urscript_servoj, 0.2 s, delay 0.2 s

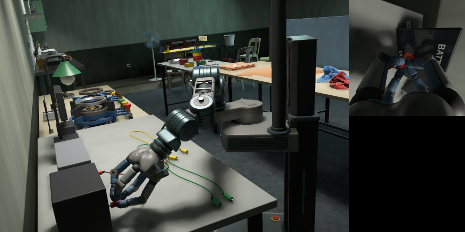R joints -30 -63 63 50 47 24 67, 406 705 68, 65 44 -62, 76 -34 56, 11, tips 0 -19 156, 10 0 152, 0 11 152, -20 0 156. Torso joints 543. Base. Camera 61 1387 502, 23 -93 -29, -97 -21 -10
servoj([-0.5243, -1.0923, 1.1044, 0.8708, 0.8271, 0.4193, 1.1637])
rq_move(238)
set_thumb([0.000, -0.019, 0.156])
set_index([0.010, 0.000, 0.152])
set_middle([0.000, 0.011, 0.152])
set_ring([-0.020, 0.000, 0.156])
set_torso([0.543])
set_base([0.000, 0.000, 0.0000])

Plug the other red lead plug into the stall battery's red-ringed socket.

servoj([-0.5481, -1.0476, 1.1176, 0.8447, 0.8126, 0.4196, 1.1476])
rq_move(255)
set_thumb([0.000, -0.012, 0.153])
set_index([0.008, 0.000, 0.151])
set_middle([0.000, 0.008, 0.151])
set_ring([-0.007, 0.000, 0.150])
set_base([0.000, 0.000, -0.0003])
